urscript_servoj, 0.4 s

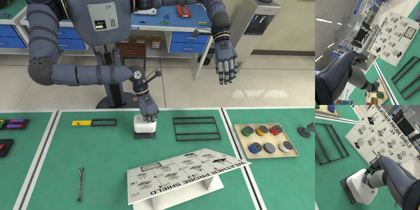R joints 77 13 -94 90 40 -73 79, 572 47 155, 0 0 -100, 99 13 0, 1, tips 17 35 125, 16 58 127, 6 44 77, -9 40 68, -21 39 62. L joints 109 74 -108 105 77 -34 0, 610 347 347, 42 10 -90, -77 56 -30, 92, tips 15 6 124, 21 -101 125, 4 -100 126, -12 -101 122, -27 -97 106. Torso joints 767. Camera 901 -137 763, -50 32 -80, 45 89 8
servoj([1.3373, 0.2216, -1.6362, 1.5623, 0.7062, -1.2763, 1.3705]) # right
rq_move(253) # right
set_thumb([0.017, 0.035, 0.125]) # right
set_index([0.016, 0.058, 0.127]) # right
set_middle([0.006, 0.044, 0.077]) # right
set_ring([-0.009, 0.040, 0.068]) # right
set_little([-0.021, 0.039, 0.062]) # right
servoj([1.9060, 1.2890, -1.8819, 1.8270, 1.3433, -0.5926, 0.0057]) # left
rq_move(11) # left
set_thumb([0.015, 0.006, 0.124]) # left
set_index([0.021, -0.101, 0.125]) # left
set_middle([0.004, -0.100, 0.126]) # left
set_ring([-0.012, -0.101, 0.122]) # left
set_little([-0.027, -0.097, 0.106]) # left
set_torso([0.767])

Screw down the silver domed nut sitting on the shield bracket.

rq_move(246) # right
set_thumb([0.006, 0.035, 0.125]) # right
set_index([0.024, 0.059, 0.126]) # right
set_ring([-0.009, 0.040, 0.067]) # right
set_little([-0.021, 0.039, 0.061]) # right
rq_move(13) # left
set_ring([-0.012, -0.100, 0.121]) # left
set_little([-0.028, -0.100, 0.105]) # left
